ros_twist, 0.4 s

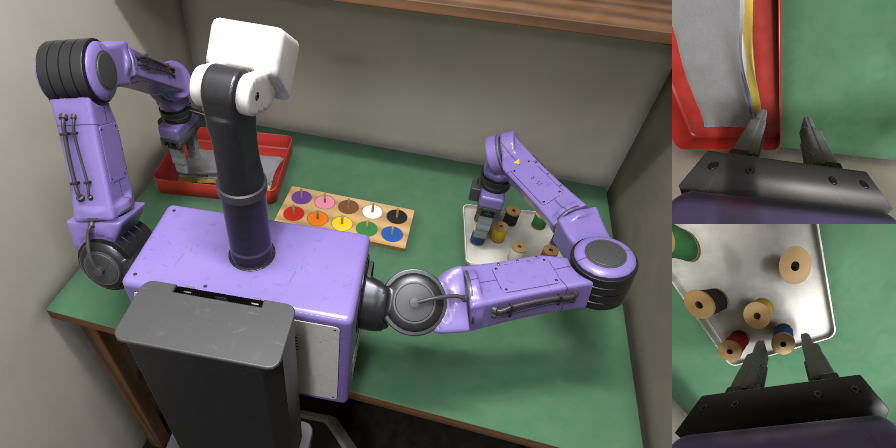R 465 -395 862, 1 0 -100, -100 9 -1, 48. L 468 314 927, 0 -1 -100, -99 12 0, 48. Base. Camera -422 -210 1699, 69 12 -71, 19 -98 2

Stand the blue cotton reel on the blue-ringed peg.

right_twist: {linear: {x: 0.001, y: -0.001, z: -0.032}, angular: {x: 0.00, y: 0.00, z: 0.14}}
right_gripper: {position: 0.048}
left_twist: {linear: {x: 0.000, y: 0.000, z: 0.000}, angular: {x: 0.00, y: 0.00, z: 0.00}}
left_gripper: {position: 0.048}
cmd_vel: {linear: {x: 0.000, y: 0.000}, angular: {z: 0.000}}
